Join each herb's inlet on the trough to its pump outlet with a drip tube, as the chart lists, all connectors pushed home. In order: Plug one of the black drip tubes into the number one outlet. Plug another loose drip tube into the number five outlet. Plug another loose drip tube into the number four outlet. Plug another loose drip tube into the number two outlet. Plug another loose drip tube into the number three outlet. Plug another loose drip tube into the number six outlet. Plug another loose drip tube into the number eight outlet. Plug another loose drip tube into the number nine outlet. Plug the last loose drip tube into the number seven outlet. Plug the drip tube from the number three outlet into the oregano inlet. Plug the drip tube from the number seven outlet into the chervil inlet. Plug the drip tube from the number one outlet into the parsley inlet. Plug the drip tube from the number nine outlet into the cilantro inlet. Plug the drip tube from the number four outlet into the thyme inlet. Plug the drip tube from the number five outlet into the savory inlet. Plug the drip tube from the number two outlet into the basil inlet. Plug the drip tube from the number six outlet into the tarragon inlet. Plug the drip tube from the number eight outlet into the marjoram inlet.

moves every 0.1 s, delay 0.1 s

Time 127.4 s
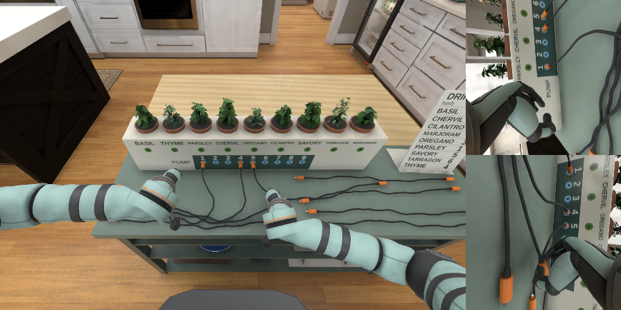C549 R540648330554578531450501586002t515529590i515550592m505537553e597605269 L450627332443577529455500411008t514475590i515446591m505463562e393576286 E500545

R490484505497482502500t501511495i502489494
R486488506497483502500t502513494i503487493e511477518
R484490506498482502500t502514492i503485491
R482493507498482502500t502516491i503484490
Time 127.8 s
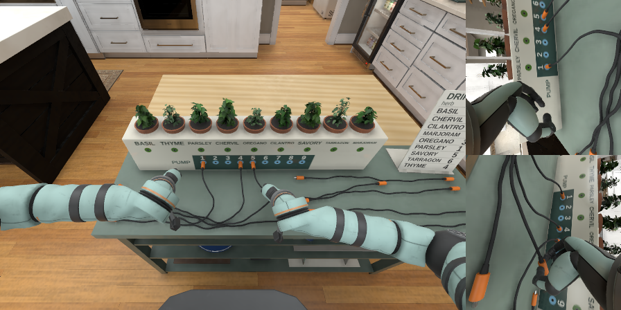C549 R534643333543580541428503570002t515529590i515550592m505538552e602596276 L450627332443577529455500411008t514475590i515446591m505463562e393576286 E500545

R481495507497482502500t502517490i504483489
R481496507497482502500
R482496507497482502500
R482496507497482502500t503517490
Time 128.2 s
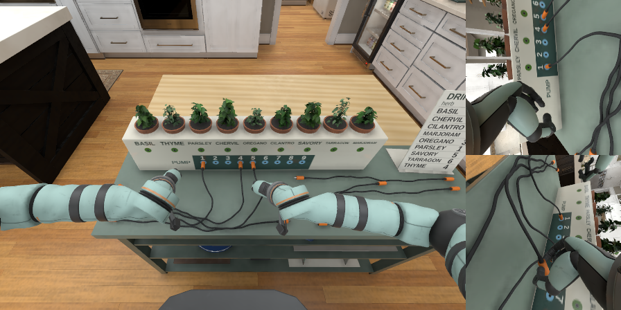C549 R525642337529583548412503548002t514529590i515549592m505538552e602589283 L450627332443577529455500411008t514475590i515446591m505463562e393576286 E500545

R481496507497482502500
R481496507497482503500
R482497507497482503500
R482497507497482502500
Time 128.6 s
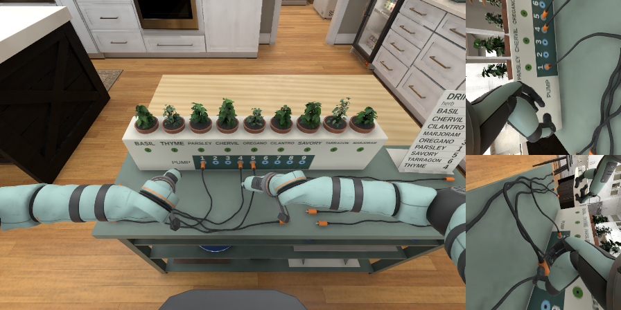C549 R516641340513586550402502522002t514529590i515549592m505538552e599581290 L450627332443577529455500411008t514475590i515446591m505463562e393576285 E500545

R480496507497482502500
R475495509497486502500
R469494512498490501500
R461493516
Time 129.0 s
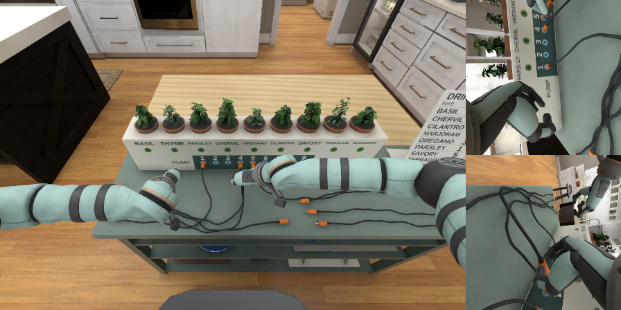C549 R505640345500588548400500501002t514529590i515549592m505538552e590571299 L450627332443577529455500411008t514475590i515446591m505463562e392576285 E500545

R455494518500498500500
R456502522
R463510524
R478514519e460499506
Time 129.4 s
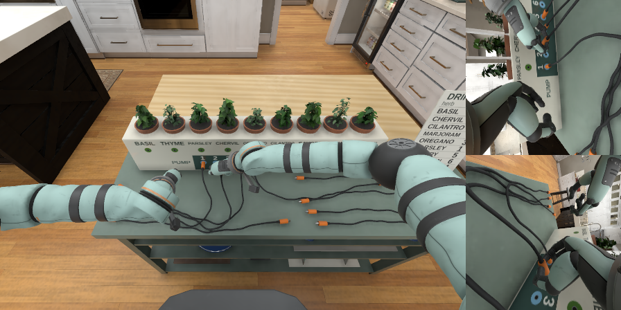C549 R487641355500588548400500499002t514529590i515549592m505538552e569570306 L450627332443577529455500411008t514475590i515446591m505463562e393576285 E500545

R493513512
R500507506
R502502501t503515491i503485490
Rt502511494i502489493
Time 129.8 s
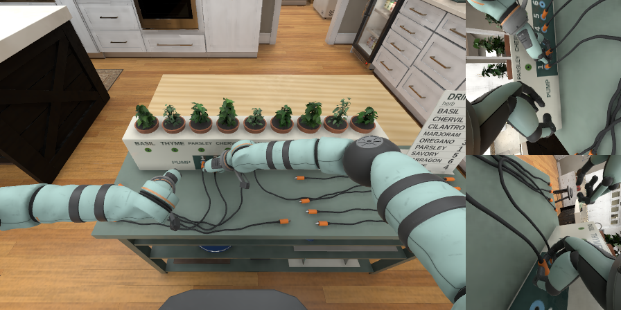C549 R485645358499588548400500499002t514529590i515549592m505538552e563570307 L450627332443577529455500411008t514475590i515446591m505463562e393576285 E500545

Rt502508497i501492496
hold
hold
hold
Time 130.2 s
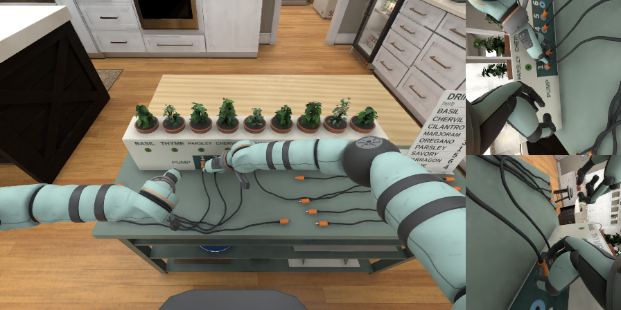C549 R485645358500588548400500499003t515529590i515549592m505538552e563570307 L450627332443577529455500411008t514475590i515446591m505463562e393576285 E500545

R502498497
hold
hold
hold
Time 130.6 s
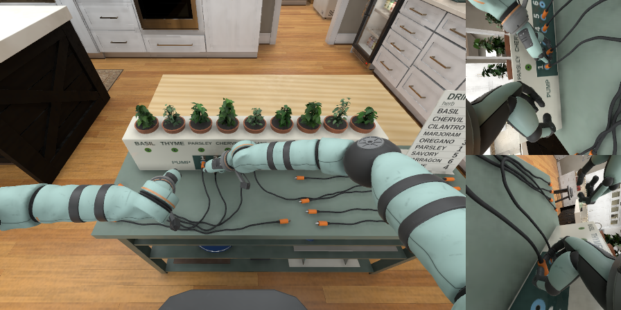C549 R485645358500588548400500499003t515529590i515550592m505538552e563570307 L450627332443577529455500411008t514475590i515446591m505463562e393576285 E500545

R500498500
R499498502
R500498503
R501497503
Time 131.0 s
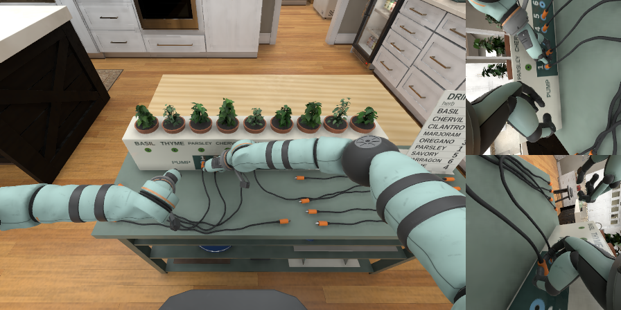C549 R485645359500588548400500499003t515529590i515550592m505538552e562569307 L450627332443577529455500411008t514475590i515446591m505463562e393576285 E500545

R501497503
R501498503
R501499502500496500500
R501499501500493500500t501510495i502490494e497502499
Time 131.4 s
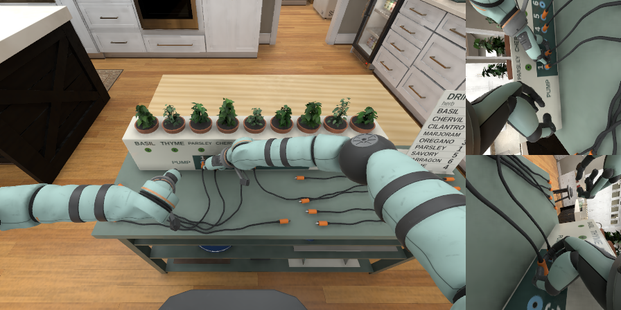C549 R485645361498588548400500496003t515529590i515550592m505538552e560568307 L450627332443577529455500411008t514475590i515446591m505463562e393576286 E500545

R501499501501495501500t501512494i502488493
Rt501514493i503487492
R500498499500500500500t501515492i502485491
Rt501517490i499485489
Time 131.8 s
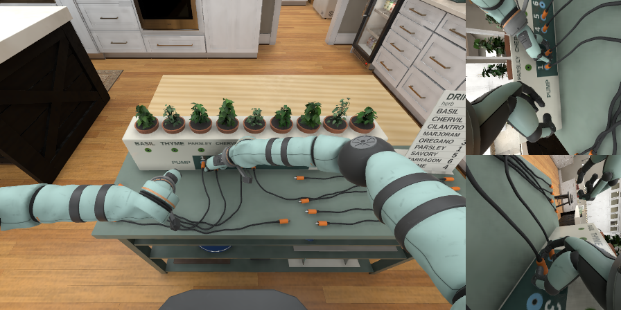C549 R485646362496587548400500492002t516529590i516549592m505538552e560569307 L450627332443577529455500411008t514475590i515446591m505463562e392576285 E500545

Rt501518490i502484489
Ri504484489
R501498500500499500500
R501497502500496500500
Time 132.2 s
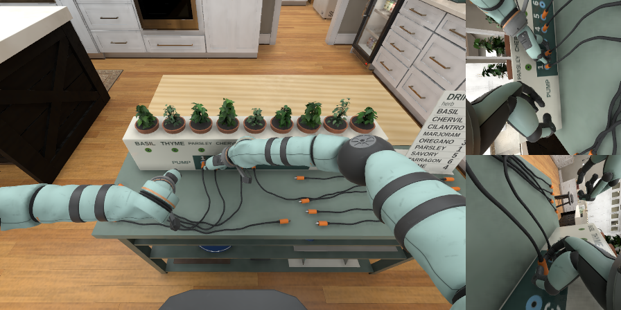C549 R485646362496587548400500491002t516529590i515549592m505538552e560570307 L450627332443577529455500411008t514475590i515446591m505463562e393576286 E500545

R501497505500494500500
R501498506500494500500
R501498506500495500500
R502498506 L500499500
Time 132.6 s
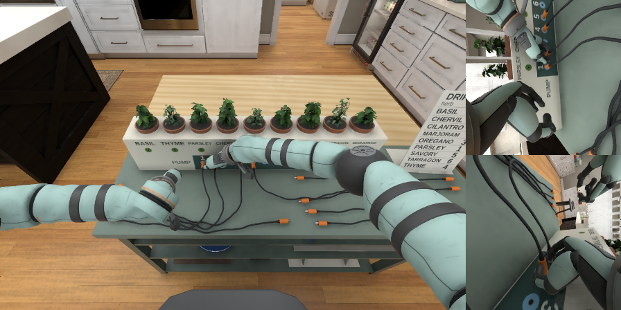C549 R484645364492588547402500483001t518530589i515549591m505538552e560576305 L450627333443577529455500411008t514475590i515446591m505463562e393576286 E500545

R502498506501499501500
hold
R502499504500500500500
hold
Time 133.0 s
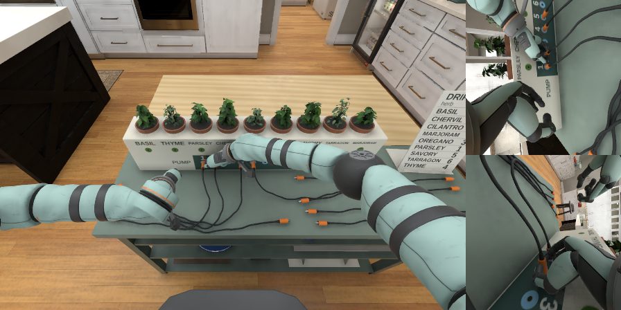C549 R485645364491587548402500481001t519530589i515549591m505538552e560577305 L450627333443577529455500411008t514475590i515446591m505463562e393576286 E500545

hold
R501498500t498512494i502488493
R501498499t500504498i501496498
R501498499t500499500i499500500
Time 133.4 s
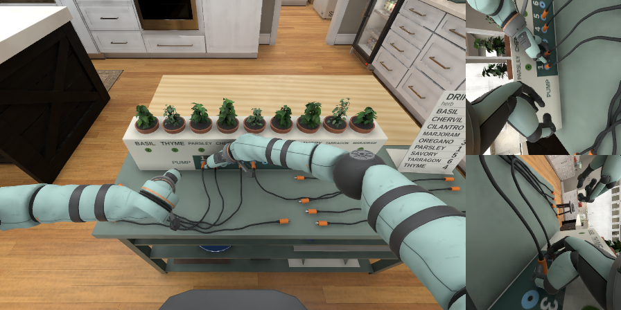C549 R485645364491587548402500482002t519529590i518549592m505538552e560576305 L450627332443577529455500411008t514475590i515446591m505463562e393576286 E500545

R500497498t500499500i497501500
R501490493500502500500t500498500i499501500
R501483487501504499500t500501499i500499499e508468511
R503485484500507499500t500498499i500502499e504458512
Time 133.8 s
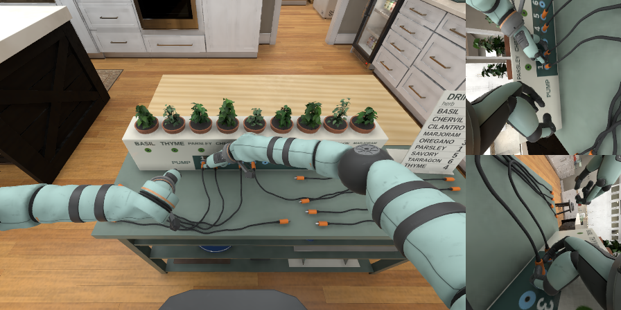C549 R485642361493587549401501485005t519527590i515551591m505538552e562569307 L450627332443577529455500411008t514475590i515446591m505463562e393576285 E500545

R506491481499508500500t498498500i499503500m500499504e516494501
R508491485500510499500t497498501m500498506e527522492
R514491488502514499500t497499501m500499506e526525489
R517494484502517499500i500501500m500500505
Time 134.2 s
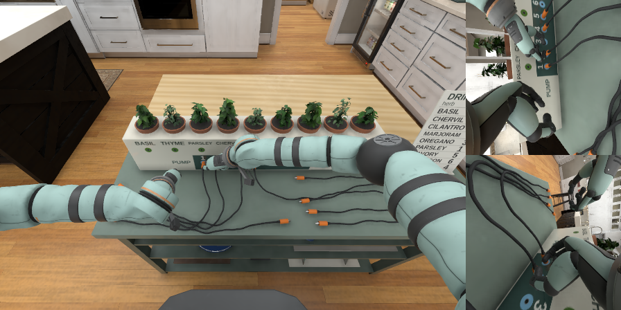C549 R489639355502587550400502500007t516526590i515553591m505536557e572571305 L450627332443577529455500411008t514475590i515446591m505463562e393576285 E500545

R519496482502519499500t498499500m500500504
R521499483502519499500m500500503
R521501484502519498500m500500502
R521502484502519498500
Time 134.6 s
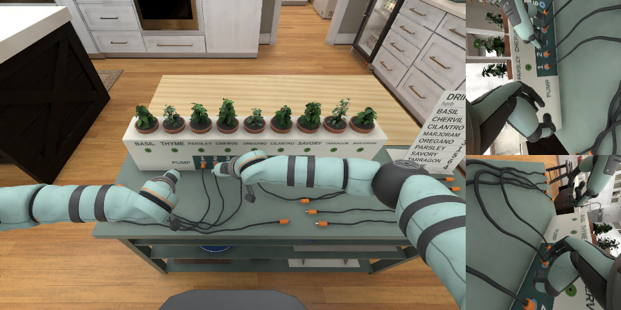C549 R498638348518585549404503528008t515525590i515554591m505536561e580582299 L450627332443577529455500411008t514475590i515446591m505463562e393576285 E500545

R521503483502519499500
R522503483502519498500
R522503483502519498500
R521503483502518498500
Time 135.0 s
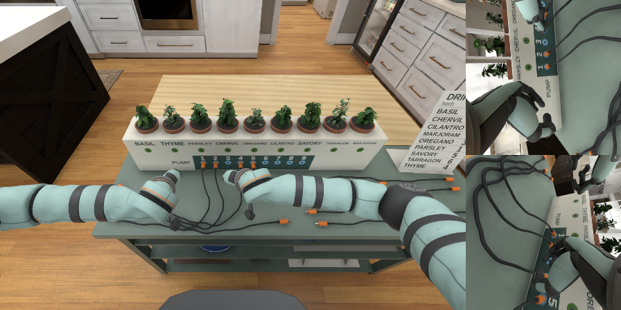C549 R507640341532584545416503555008t515525590i515554591m505536562e584591292 L450627332443577529455500411008t514475590i515446591m505463562e393576285 E500545

R521503483501518498500
R521503483501519497500e500518486
R521504483502519497500e498519485
R521504483502519498500e498520482
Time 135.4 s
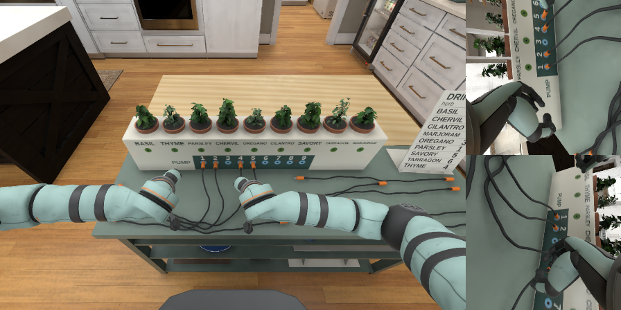C549 R517641334546582536435503576008t515525590i515554591m505536562e585599285 L450627332443577529455500411008t514475590i515446591m505463562e393576285 E500545

R521503482501519498500
R521503482501518497500
R521504482501518497500
R521504483501519498500
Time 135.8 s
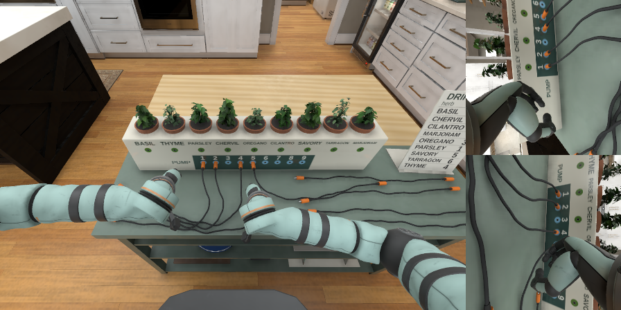C549 R527642327556580523458502591008t515525590i515554591m505536562e584608275 L450627332443577529455500411008t514475590i515446591m505463562e393576285 E500545

R521504483501519498500
R521504482501518497500
R520505482501518497500
R520506483501518498500e490515475
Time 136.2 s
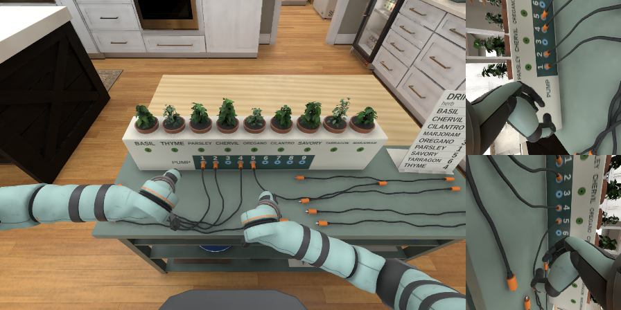C549 R537644320562578508486501599008t515525590i515554591m505536562e580616263 L450627332443577529455500411008t514475590i515446591m505463562e393576286 E500545

R516508486501515498500e492510482
R510510491500510498500
R504507495500505499500
R501503497500502500500
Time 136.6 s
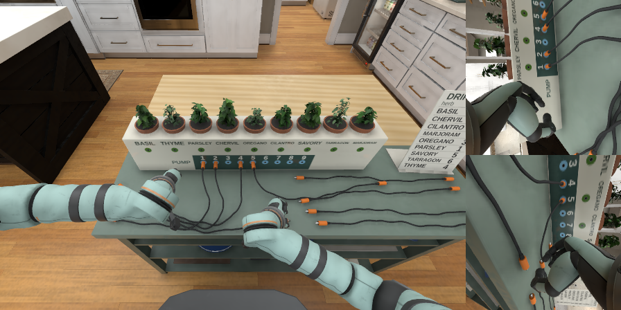C549 R542647315564577499502500600008t515525590i515554591m505536562e578619257 L450627332443577529455500411008t514475590i515446591m505463562e393576286 E500545

hold
hold
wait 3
R500499501
hold
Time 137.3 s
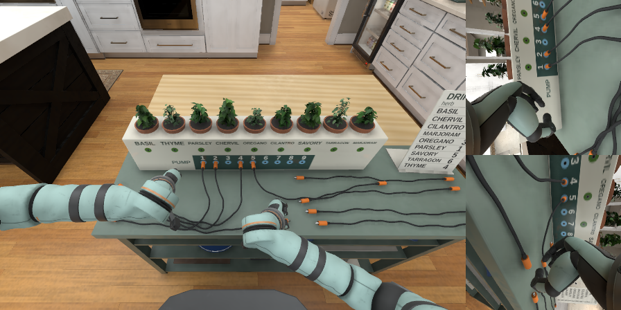C549 R542648316564577498503500600008t515525590i515554591m505536562e578619257 L450627332443577529455500411008t514475590i515446591m505463562e393576286 E500545

hold
R500499499
R499504498500497500500
R499509498500493500500
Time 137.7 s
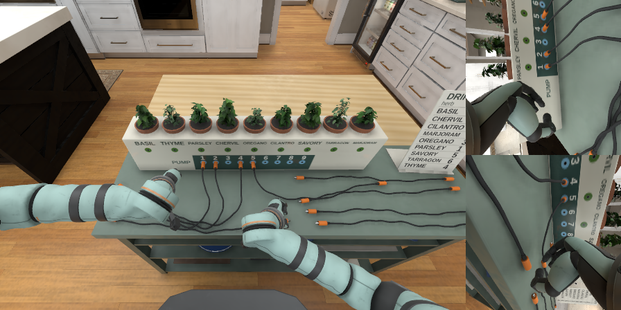C549 R541648316564577499502500600008t515525590i515554591m505536562e578619257 L450627332443577529455500411008t514475590i515446591m505463562e393576286 E500545

R500514498500492500500
R501516498500494500500
R500512499
R500507500
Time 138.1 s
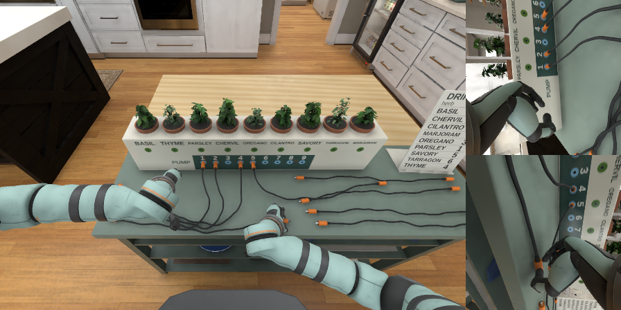C549 R541655315564576505492500600008t515525590i515554591m505536562e582617259 L450627332443577529455500411008t514475590i515446591m505463562e392576286 E500545

R500503499
hold
hold
Rt500502501i500498501
Rt500504501i500496501
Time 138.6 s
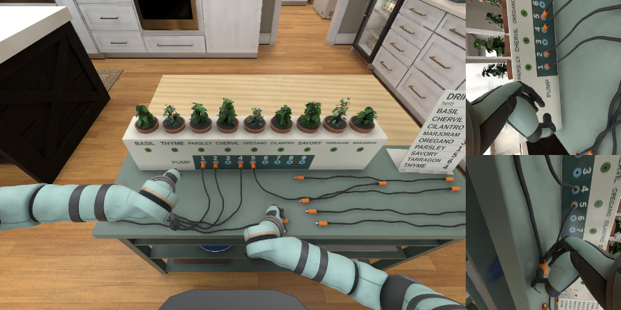C549 R541656316564577505492500600008t514525590i515554591m505536562e583617259 L450627332443577529455500411008t514475590i515446591m505463562e393576286 E500545

Ri501495500
Ri501495500
Rt501502500i501494500
Rt501503497i501494497
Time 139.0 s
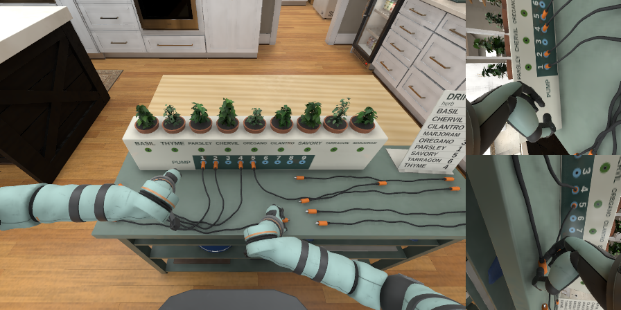C549 R541656316564577505492500600004t514528591i515551592m505536562e583617259 L450627332443577529455500411008t514475590i515446591m505463562e393576286 E500545

Rt502510493i502488493m500500498
Rt502516490i503484489m500500497
hold
Rt502517491i503484490m500500497
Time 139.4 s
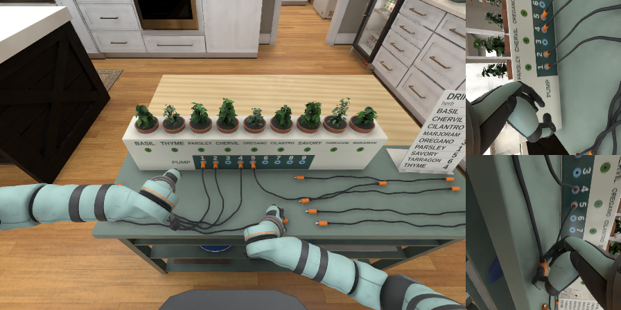C549 R541656316564577505492500600002t515529589i516550591m505536559e583617259 L450627332443577529455500411008t514475590i515446591m505463562e393576286 E500545

Ri503484490
Rm500500497
hold
hold
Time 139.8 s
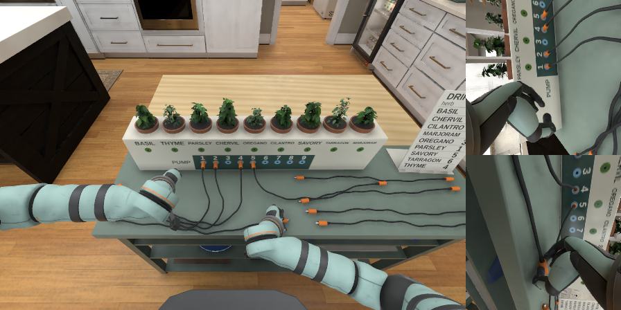C549 R541656316564577505492500600002t514529590i515550591m505536556e583617259 L450627332443577529455500411008t514475590i515446591m505463562e393576286 E500545

R502491499500497500500m500500498e506496504
R504483500499494500500e512493506
R503480501499489501500t502512494i503487493m500500498e518489509
R499481503498485502500t501510495i502489494m500501498e522483515
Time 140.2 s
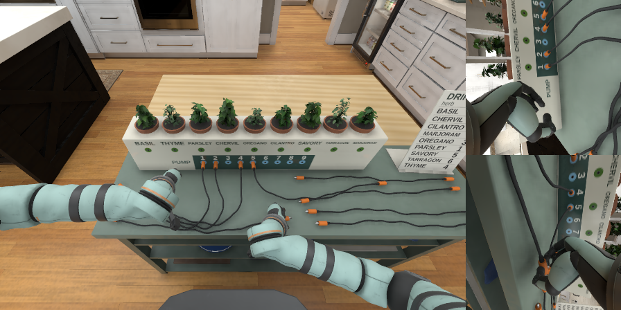C549 R542652316563577509486501599002t514529590i515550591m505536554e585615260 L450627332443577529455500411008t514475590i515446591m505463562e393576286 E500545

R495483506498482502500t501508497i502491496
R492485508498481502500t501510495i502490494
R489488509498482502500t502511494i503488493
R488491511498482502500t502513493i503487492
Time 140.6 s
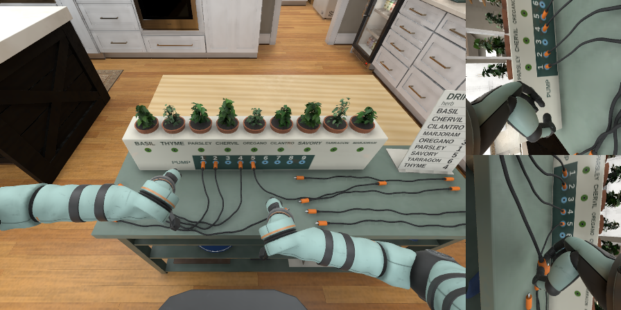C549 R538645320555579525456502590002t515529590i515550591m505537553e596605270 L450627332443577529455500411008t514475590i515446591m505463562e392576286 E500545

R487494511498481502500t502515492i503485491
R486495511498481502500t502516491i504484490
R486496511498481502500e508474521
R486496511497481502500
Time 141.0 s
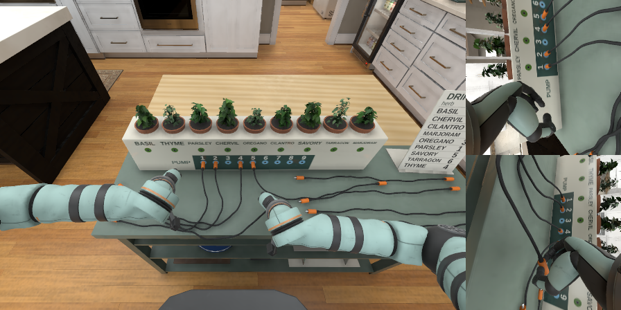C549 R531643325545581537433504574002t515529590i515549591m505537553e600595279 L450627332443577529455500411008t514475590i515446591m505463562e392576285 E500545

R486496511497481502500
R486496511498481503500
R486496511498481503500
R486496511498481503500
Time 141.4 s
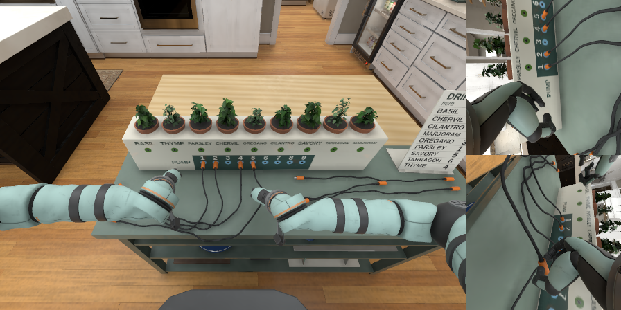C549 R525642331531584545414504551002t515529590i515549591m505537553e601585285 L450627332443577529455500411008t514475590i515446591m505463562e392576285 E500545

R486496512498481502500
R485496512497481502500
R485497511497481503500
R486497511498481503500
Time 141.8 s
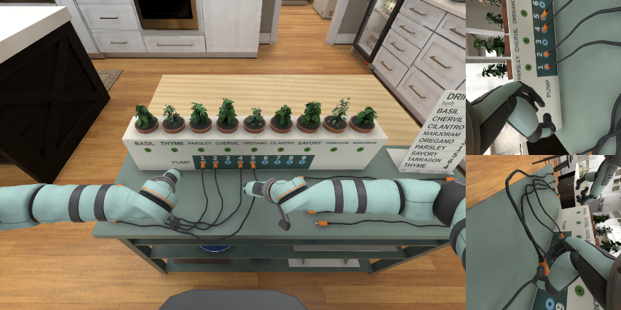C549 R518641336515586549403502525002t515529589i515549591m505537553e600577291 L450627332443577529455500411008t514475590i515446591m505463562e392576285 E500545

R486496511498482502500
R484495512498483502500
R476494519498488502500
R467494528499494501500
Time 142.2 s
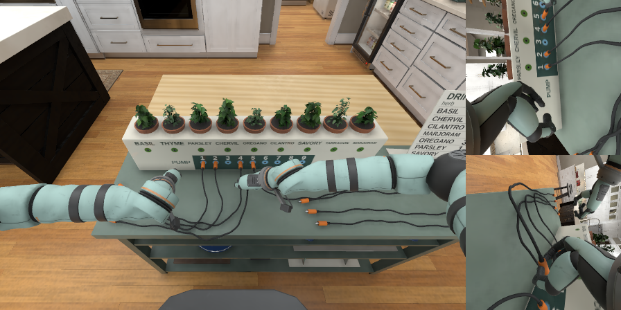C549 R509640343500587548400500501002t515529589i515549591m505537553e592566300 L449627332443577529455500411008t514475590i515446591m505463562e392576285 E500545

R465501533
R468508534
R480511526
R493511516
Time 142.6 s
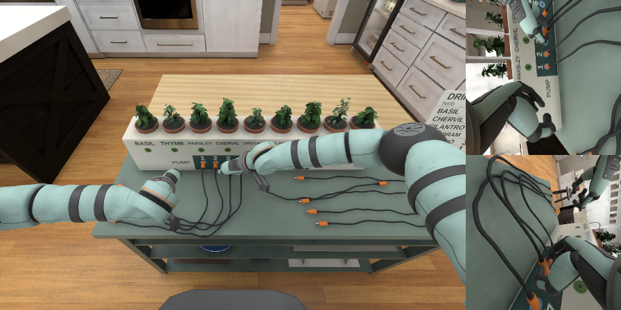C549 R497643356499588548400500499002t515529589i515549591m505537553e572561308 L450627332443577529455500411008t514475590i515446591m505463562e393576285 E500545

R500507507
hold
Rt501512494i503487492
Rt501507497i502491495m500501499
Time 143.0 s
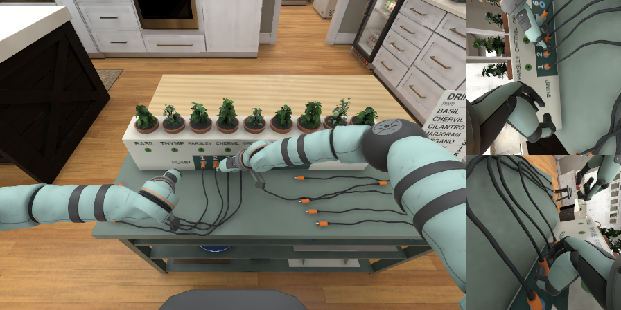C549 R496645359499588548400500499002t515529589i515549591m505537553e568561308 L450627332443577529455500411008t514475590i515446591m505463562e392576285 E500545

R500499498t500506498i501493496
hold
R500499497
hold
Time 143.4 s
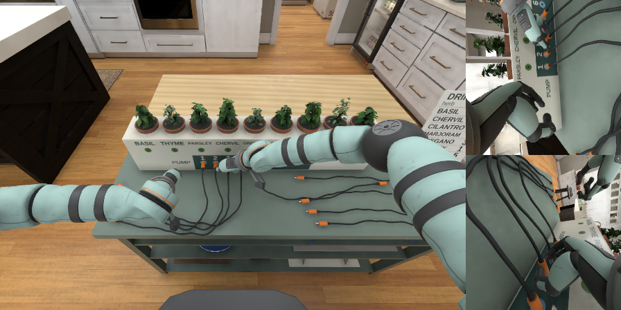C549 R496646359500588548400500500003t514528590i515549591m505538552e569562308 L450627332443577529455500411008t514475590i515446591m505463562e393576285 E500545

hold
hold
R500498499
R500498501
R500499503
